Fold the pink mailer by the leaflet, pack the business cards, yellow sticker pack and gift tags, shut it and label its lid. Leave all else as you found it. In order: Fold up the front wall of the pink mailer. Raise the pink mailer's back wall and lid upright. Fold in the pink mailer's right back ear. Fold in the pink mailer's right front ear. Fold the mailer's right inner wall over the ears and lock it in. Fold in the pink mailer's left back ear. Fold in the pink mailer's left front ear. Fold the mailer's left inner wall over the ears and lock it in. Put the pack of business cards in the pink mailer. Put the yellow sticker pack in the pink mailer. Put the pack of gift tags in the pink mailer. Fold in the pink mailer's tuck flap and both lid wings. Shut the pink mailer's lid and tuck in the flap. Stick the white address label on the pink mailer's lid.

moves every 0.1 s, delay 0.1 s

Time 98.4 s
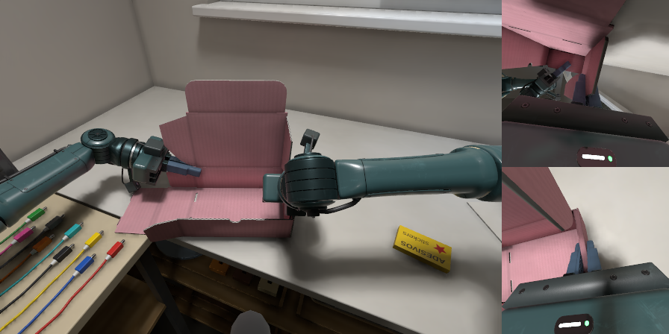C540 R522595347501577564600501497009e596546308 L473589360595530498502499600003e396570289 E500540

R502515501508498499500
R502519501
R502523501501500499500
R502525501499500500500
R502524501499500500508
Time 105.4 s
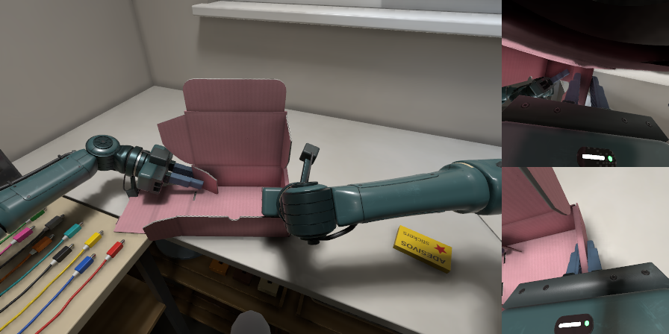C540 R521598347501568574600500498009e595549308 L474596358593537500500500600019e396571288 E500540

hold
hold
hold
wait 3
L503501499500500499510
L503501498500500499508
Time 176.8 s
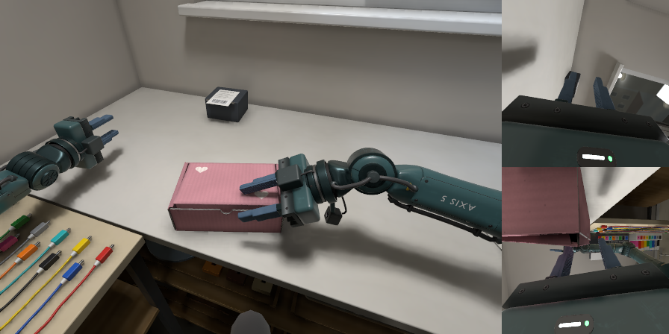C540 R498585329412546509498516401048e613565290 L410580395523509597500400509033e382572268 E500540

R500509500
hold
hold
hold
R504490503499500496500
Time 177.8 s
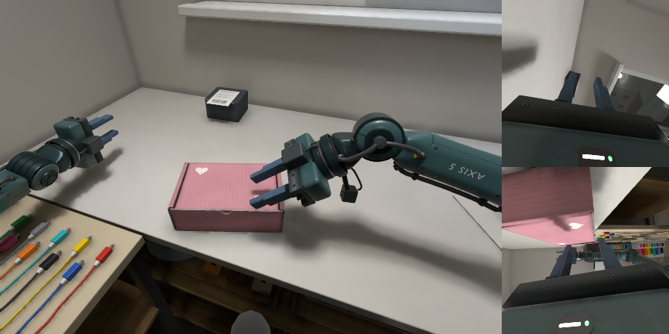C540 R504580334423563508499511401048e612557293 L409580395523509597500400509033e382572268 E500540

R519490515497502482500
R519490515497502482500
R519491515498502482460
R519491515498503482500
R520490516497503482500
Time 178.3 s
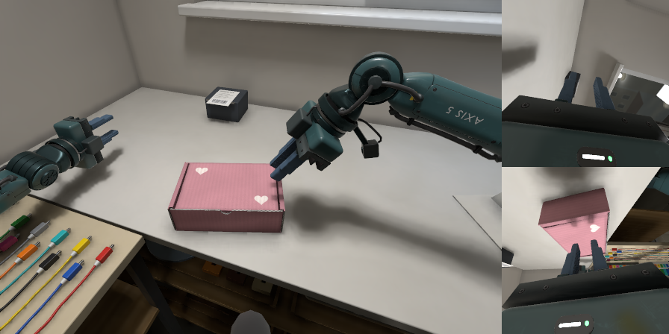C540 R515574342448585506498506400017e607545300 L409580395523509597500400509033e382572268 E500540

R519490516497502482500
R519490515497502483500
R519491515498502482500
R519490515498502482500
R518491515497502483500e480478508
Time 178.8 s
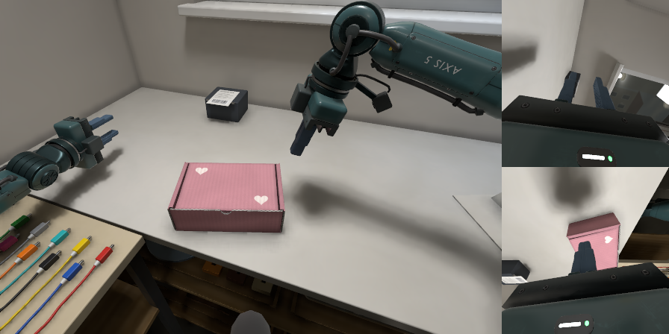C540 R524570349475597503495502400000e598534306 L409580395523509597500400509033e382572268 E500540

R515492512498502486500
R511494509499502490500
R506497504499501494500
R503499502
hold
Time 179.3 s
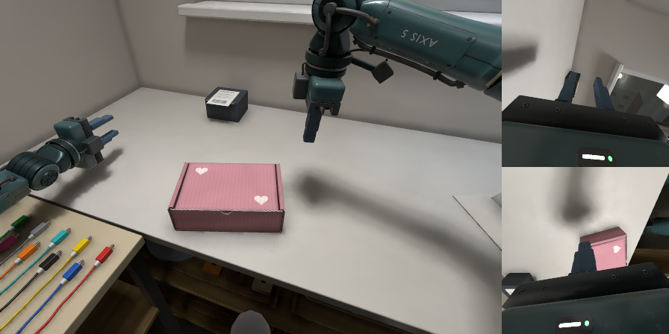C540 R531566354497600500493499400000e591526309 L409580395523509597500400509033e382572268 E500540

R500500500
B500500499
B500500490
B500500475
B500500457
B500500443
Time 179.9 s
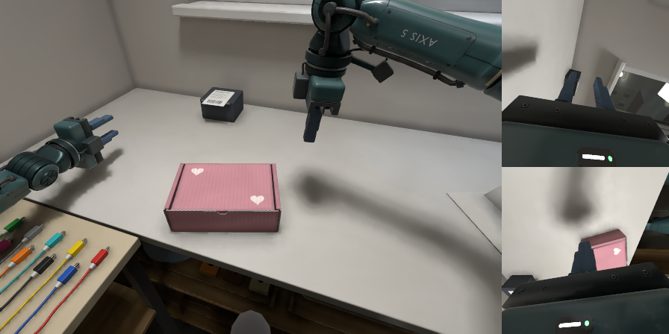C540 R531566354497600500493500400000e591526309 L409580395523509597500400509033e382572268 E500540

B500500435
B500500433
B500500438
B500500448
B500500463
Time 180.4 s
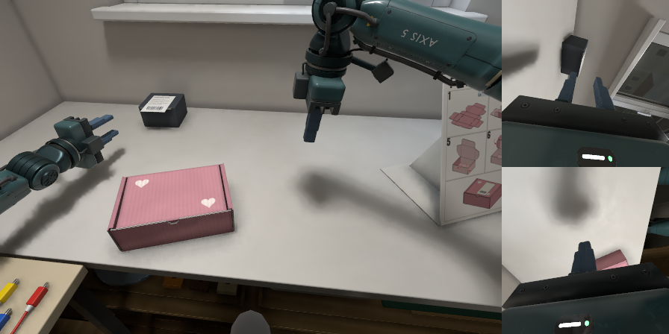C540 R531566354497600500493500400000e592526307 L410580395523509597500400509033e383572271 E500540

B500500482
hold
hold
hold
hold
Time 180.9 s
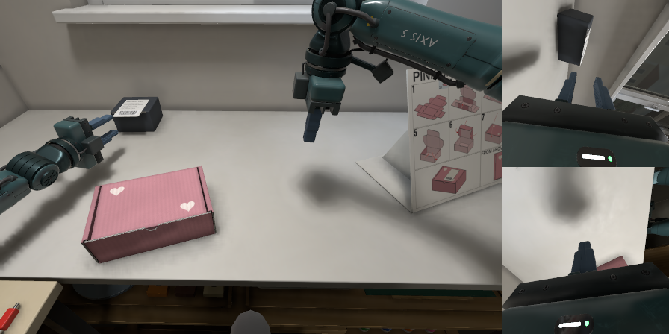C540 R531566354497600500493500400000e591526309 L409580395523509597500400509033e382572268 E500540

L498505514
L496510527500499500500
L496510528
L497508520
L497503511
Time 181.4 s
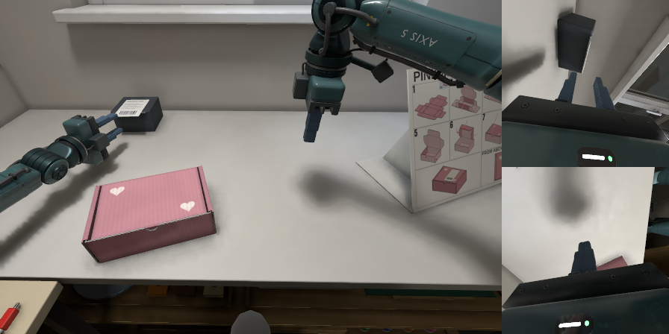C540 R531566354497600500493500400000e590526309 L408583403522509597500400509033e384568276 E500540

hold
hold
hold
L502502507500502500500
L502503514500505499500
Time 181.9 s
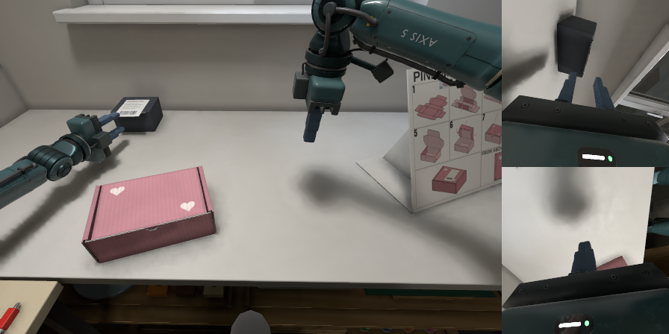C540 R531566354497600500493500400000e590526309 L408584406522509597500400509033e386566279 E500540

L502502519500507499500
L502502520500507500500
L503502519500505500500
L504502515
L504501510
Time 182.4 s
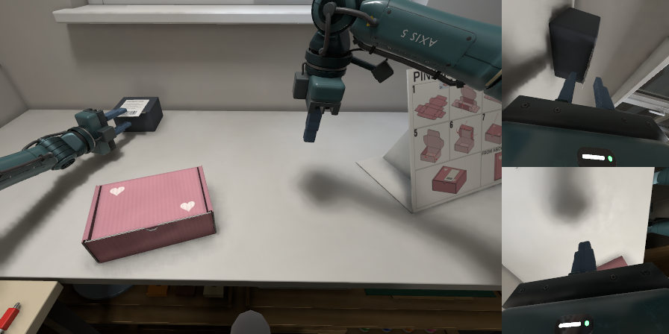C540 R531566354497600500493500400000e590526309 L409585415532508594500400508033e393556292 E500540

hold
hold
L499501500500500500467
hold
hold
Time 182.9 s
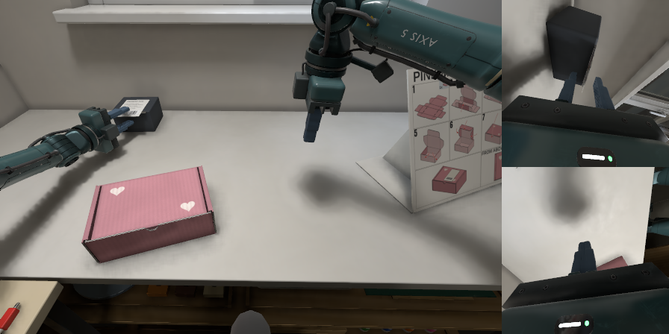C540 R531566354497600500493500400000e590526309 L410585418532508594500400508028e396556295 E500540

hold
hold
hold
hold
hold
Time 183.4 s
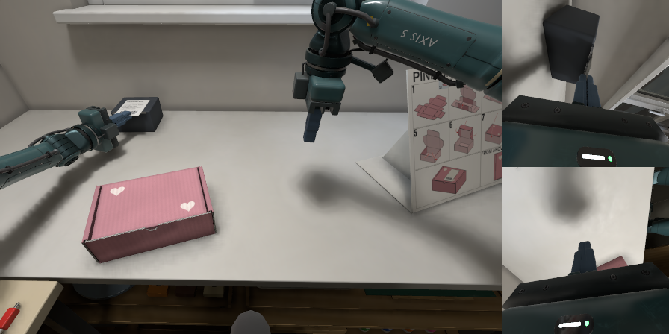C540 R531566354497600500493500400000e590526309 L410584418532507594500400507000e396556295 E500540

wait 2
L500502500
L500486501
L501468502
L507458497
L515464488499500500500
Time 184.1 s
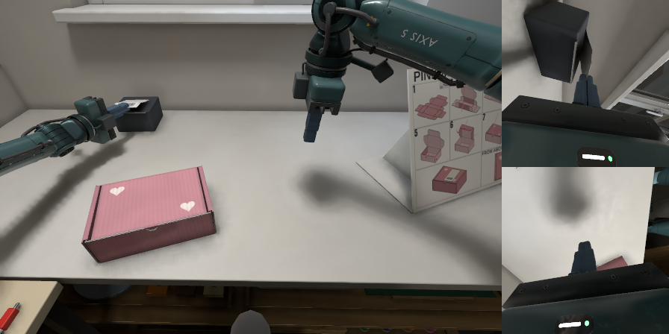C540 R531566354497600500493500400000e590526309 L410576419532507594500400508000e394552295 E500540

L524478479
L530490472
L531498469
L529499471
L526498475
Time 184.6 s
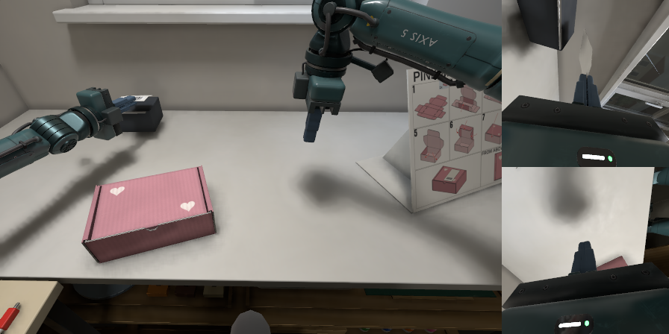C540 R531566354497600500493500400000e591526309 L424568406532509594500400510000e385556283 E500540

L521497480
L514498486
hold
hold
hold
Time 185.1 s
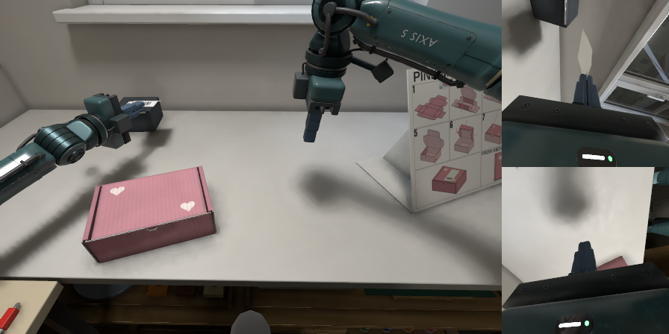C540 R531566354497600500493500400000e590526309 L431567398532509594500400509000e385568277 E500540

R500499500 L500498500
R500494500e500494500 L500494500e500493500
R500487500e500487500 L500487500e500487500
R500481500e500481500 L500481500e500481500
R500477500e500478500 L500477500e499477500
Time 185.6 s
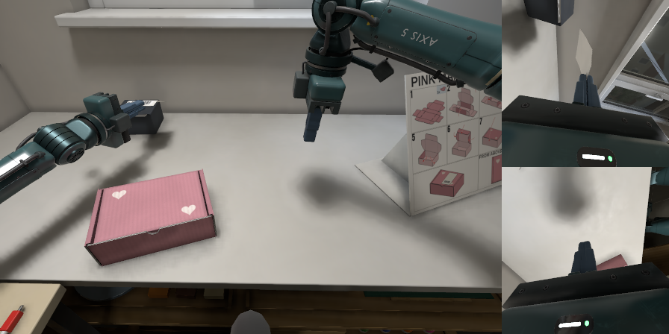C540 R531566354497600500493500400000e590527309 L431567398532508594500400509000e385569277 E500540

R500473500e499475500 L500473500e499474500
R500474500e499476500 L500474500e499475500
R500477500e500478500 L500477500e500478500
R500479500e500479500 L500479500e500479500
R500479499e500479500 L500479500e500479500
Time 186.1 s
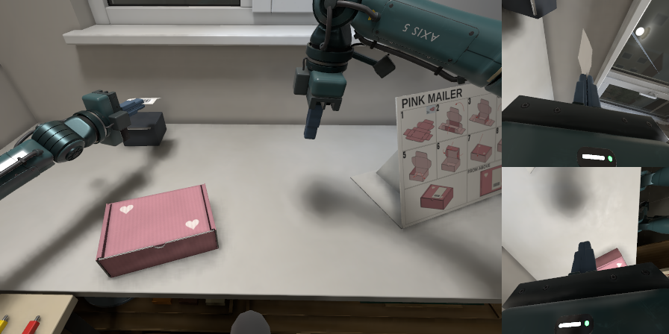C540 R531564354497600500493500400000e590526309 L431566398532509594500400509000e384568277 E500540

R500479499e500479500 L500478500e500479500
R500480500e500479500 L500479500e500479500
R500480500e500479500 L500480500e500479500
R500480500e500479500 L500480500e500479500
R500480500e500479500 L500479500e500480500
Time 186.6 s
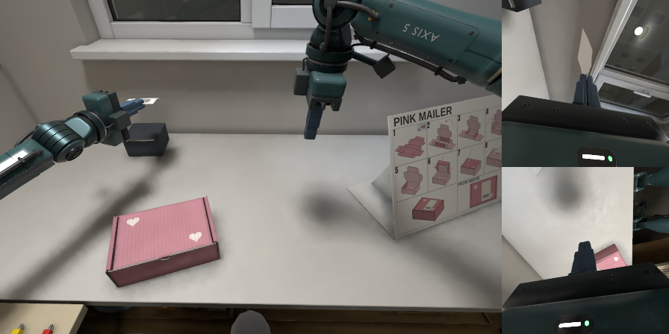C540 R531564354497600500493500400000e590525309 L432566398532509594500400509000e384567277 E500540

R500480500e500480500 L500480500e500480500
R500480500e500481500 L500481500e500480500
R500483500e500482500 L500483500e501482499
R500490500e501486500 L500489500e502487499
Le501494499
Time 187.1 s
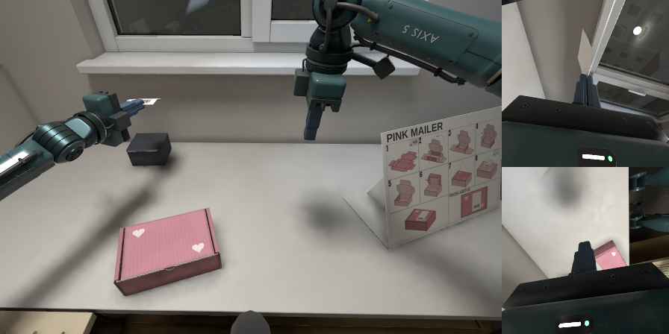C540 R531565354497600500493500400000e590525309 L431566398532508594500400509000e384567277 E500540

hold
hold
hold
R500498500
B500500502
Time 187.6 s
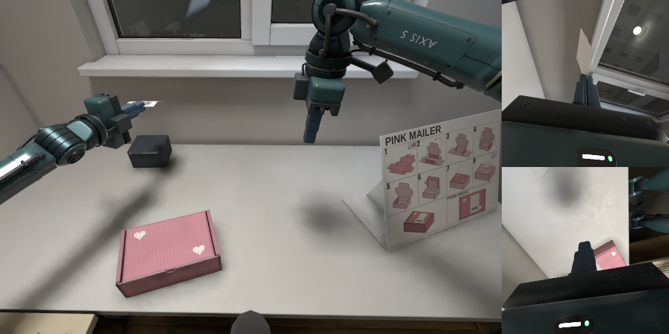C540 R531566354497600500493500400000e591526309 L432567398532508594500400509000e385568277 E500540

B500500512
B500500529
B500500546
B500500558
B500500562
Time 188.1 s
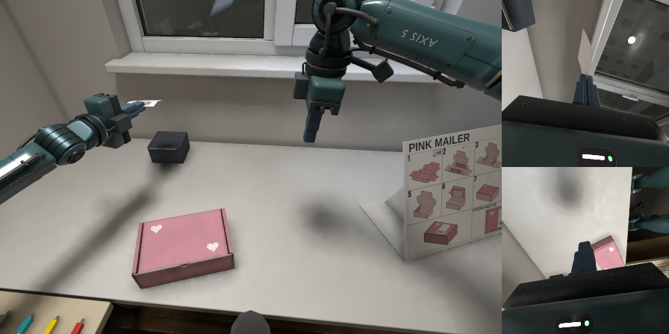C540 R531566354497600500493500400000e592526307 L431567398532509594500400509000e386568279 E500540

B500500558
B500500546
B500500530
hold
hold
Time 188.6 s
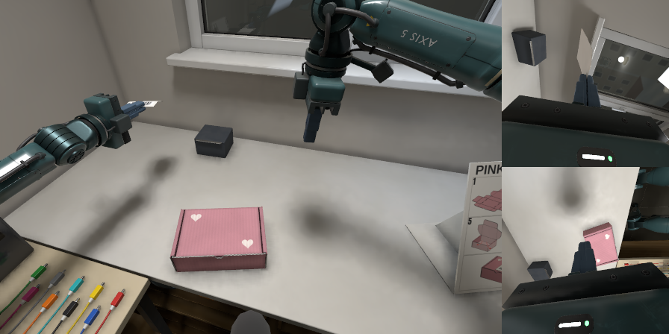C540 R531566354497600500493500400000e591526309 L432567398533508594499400509000e385568277 E500540

hold
hold
hold
R491508501500499500500 L514510485
R481517501 L528519470499500500500
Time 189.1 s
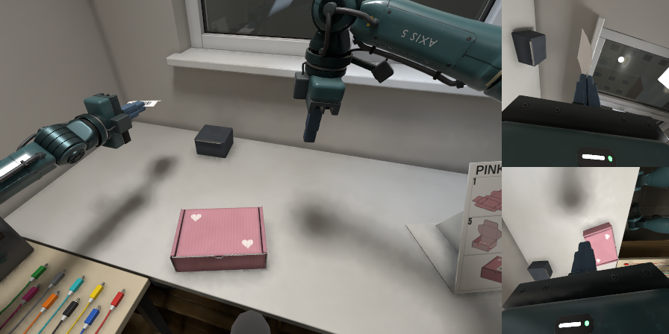C540 R530566354497600500493500400000e591526309 L432567398532508594500400509000e385568277 E500540

R476521501500498500500 L533523464498500500500
R477520502500498500500 L532521465
R477521502500498500500 L533522464499500500500e513532479
R477521502500498500500 L533522464e515530478
R477520501 L533521464499500500500e517529478
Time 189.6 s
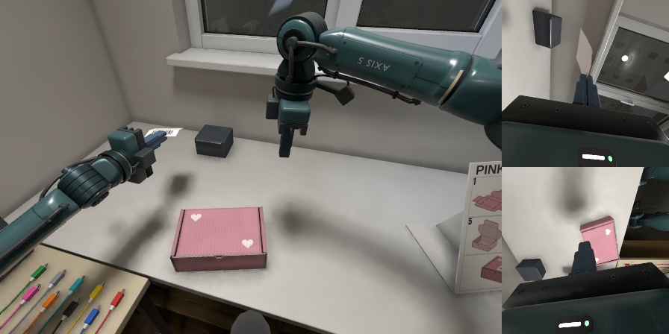C540 R518577355497600499496499400000e582530313 L449579379532511594500401512000e390586266 E500540

R477520501501498500500 L533522464e520529476
R477521502501498500500 L533522464499500500500e522528475
R477520502500498500500 L533523464498500500500e524527474
R477520502500498501500 L534523464e526526472
R477520502 L533522464499500500500e528523470
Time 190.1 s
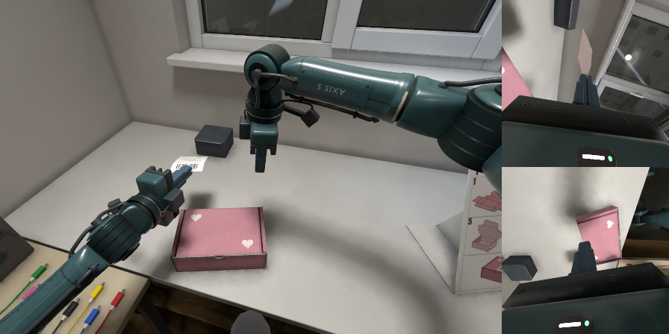C540 R506588356497600499500499400000e572535316 L467591360532513594500401514000e401601253 E500540

R477520502500498500500 L533522464499500499500e529520468
R477520501500498500500 L533522464498500499500
R477520502501498500500 L533523464
R478520502501498500500 L532521465
R482516501 L527518471499500500500
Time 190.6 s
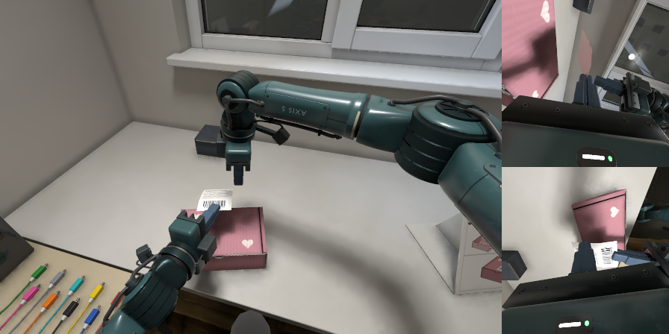C540 R494599356497600500503500400000e561541317 L484603341532515594499401516000e417612236 E500540

R487511501500499501500 L519513480
R493506501 L510507489e507501491
Le499500499
L500500500
hold
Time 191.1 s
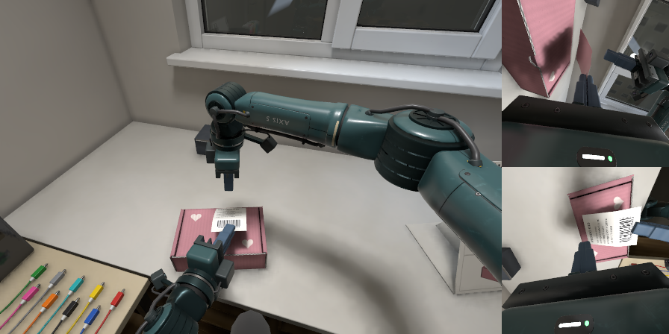C540 R489603357496600500504500400000e554543316 L491608334531516594499401517000e426614225 E500540

hold
R498515499 L498519499
R497531497500499500500 L496536498e507498483
R497540496 L497536498e505498488
R497537497 L498523500e501499497
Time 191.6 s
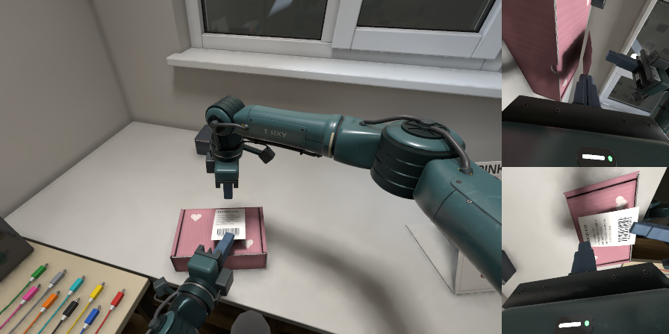C540 R488611356496600500505500400000e554547316 L490617333531516594499401517000e428613222 E500540

R498532498 L500512500
R500526499 L500505500
R500520500
R500515501
R500509500
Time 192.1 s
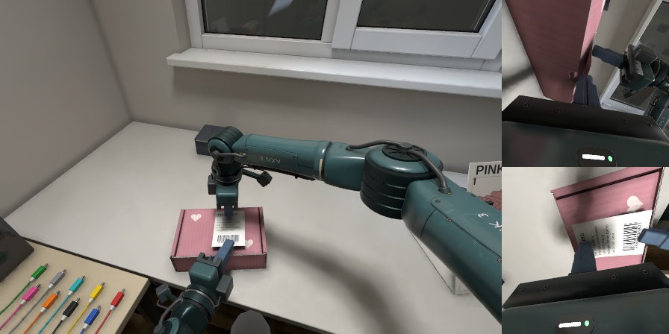C540 R488625355496600500505500400000e551555315 L490622333531516594499401517000e429613220 E500540

R501504501
R501497500
R501491498
R501492489
R501499480
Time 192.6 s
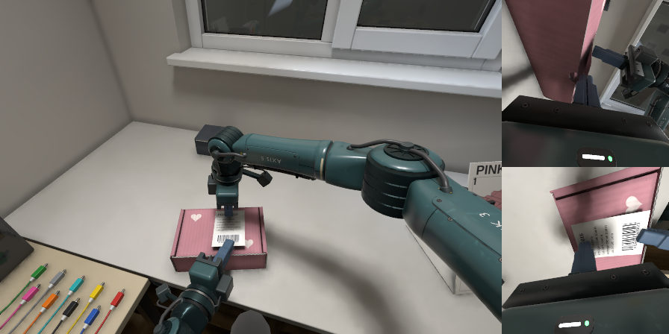C540 R488625354496600500505500400000e552554315 L490622333531516594499401517000e429613220 E500540

R501509485
R500513494
R500509499
hold
hold
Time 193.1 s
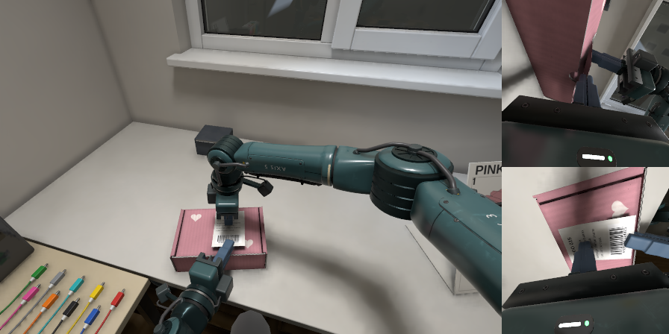C540 R488626349496600500505500400000e555555315 L490622334531516594499401517000e429613221 E500540

L500499500500500500510
R500506500 L500499500500500500509
hold
hold
Le495500503
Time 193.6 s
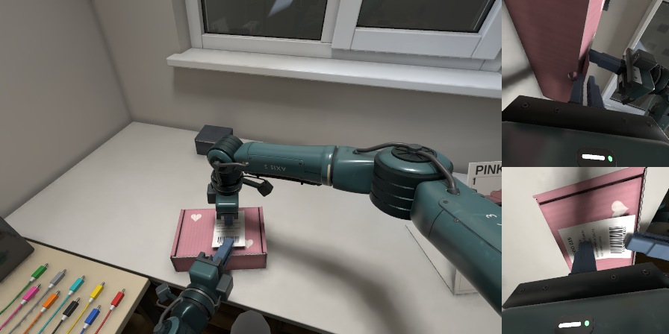C540 R488626349497600500505500400000e555555315 L490621334531516594499401517008e428613221 E500540

Le486499511
Le480498517
Le478496520
L498500497
L496499491
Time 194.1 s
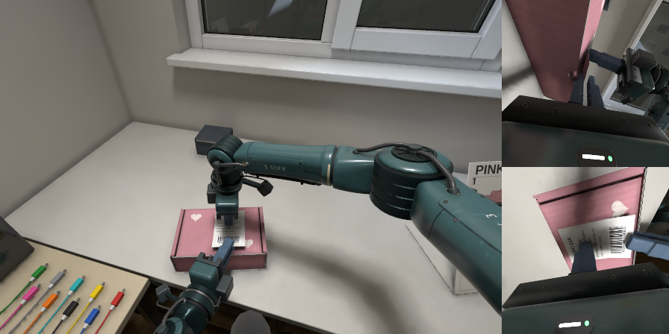C540 R488626349497600500505500400000e555555315 L490621333531516594499401517008e421612227 E500540

L494497483
L492496478
L491496483501499500500e500494475
L490496494502497500500
R500501500 L486494503503495500500e510500486
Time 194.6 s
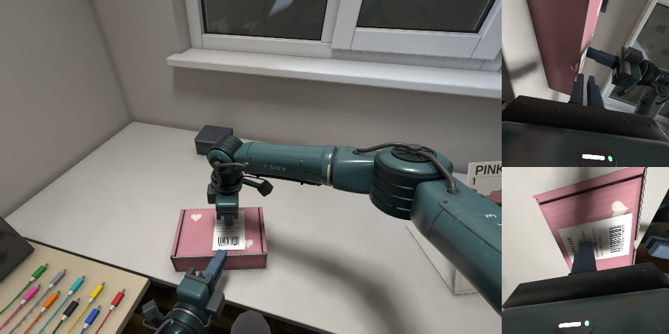C540 R488626350497600500505500400000e555555315 L486620325530515594499401516008e418609218 E500540

R500494500 L480492506504494501530e510499485
R500492492 L475490507505493501500e515498482
R501496482 L472489507506493501500e523498477
R501506481 L470490507506493501500e531498475
R501512491 L468491506506493501500e536498476
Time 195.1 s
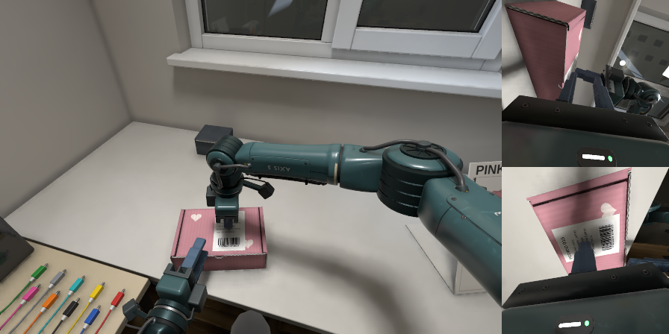C540 R488624346496600500505500400000e558554315 L475615328520508598499400509032e425609209 E500540

R500511498 L465490506506493500500e541497480
L463490506505493500500e542497486
R500502500 L465491506504494501500e535499492
R500495500 L470492505504494501500e523500498
R500493493 L476494504504496500500e514501500
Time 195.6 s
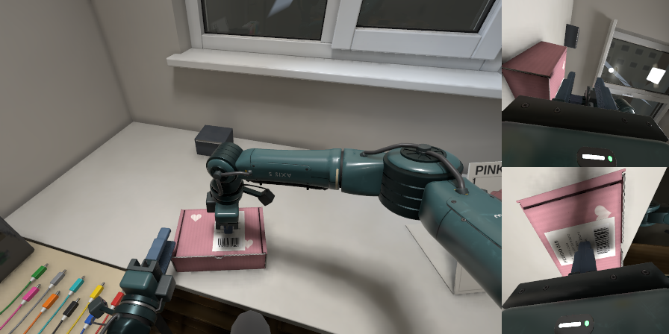C540 R488627343496600500505500400000e558555315 L456610330508498600500400498038e444607200 E500540

R501496483 L482495502503497500500e509501501
R501505482 L489497501
R501512490 L495498501
R500511498 L498499501500499500500
R500507500 L500500500
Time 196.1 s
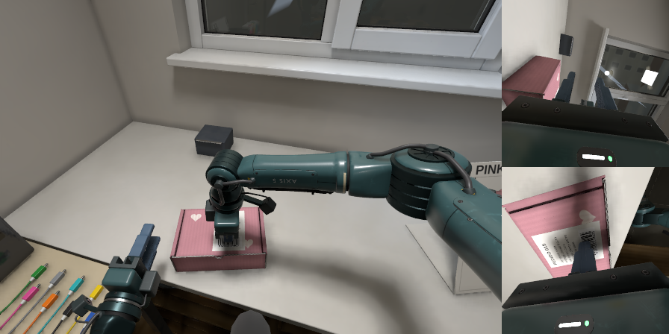C540 R489627338496600501505501400000e561555315 L449608331504495600500400495038e447608201 E500540

R500503500
R500495500
R500493493
R501497482
R501506481
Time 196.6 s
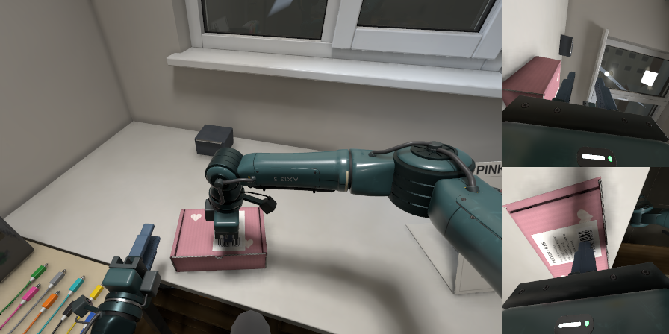C540 R489625336496600500505500400000e561555315 L449608331503495600500400495038e448608201 E500540

R501512491
R500511499
R500508500
R500499500
R500485500499500500538
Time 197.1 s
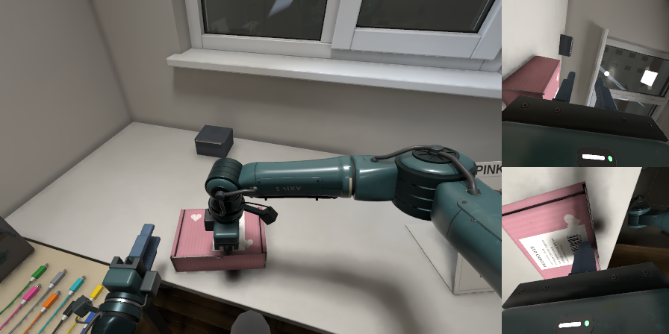C540 R489627332496600501505501400000e563556315 L449608331503495600500400495038e448608201 E500540

R504468502
R511457505
R515463506
R516476506
R512488504
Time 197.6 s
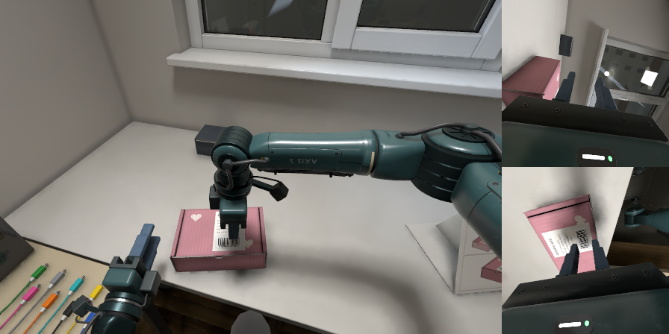C540 R494611334496600500505500400030e568548316 L449608331503495600500400495038e447608201 E500540

R506495502
hold
hold
hold
hold
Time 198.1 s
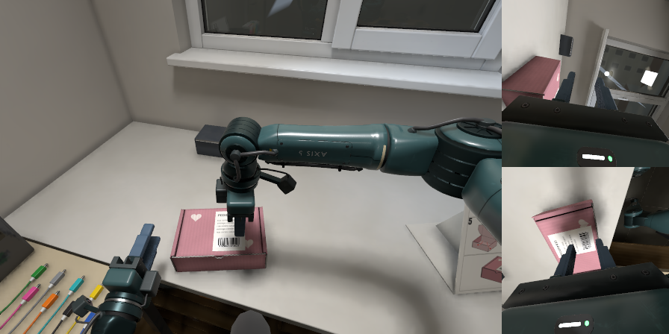C540 R496609335496600500505500400038e571546316 L449608331503495600500400495038e448608201 E500540

hold
hold
hold
hold
hold
